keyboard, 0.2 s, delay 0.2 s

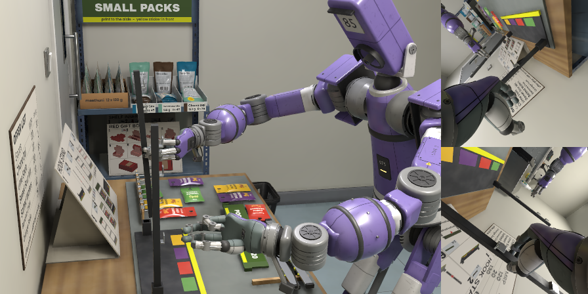R -190 489 1443, -98 -1 -22, 22 1 -98, 11, tips 15 32 125, 23 57 126, 7 57 126, -10 43 55. L -43 505 967, -93 -11 -34, 35 -11 -93, 40, tips 15 -19 125, 24 -74 125, 7 -74 125, -10 -40 66. Base. Camera 757, 1 31 95, 100 -2 0

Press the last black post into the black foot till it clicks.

R> x11
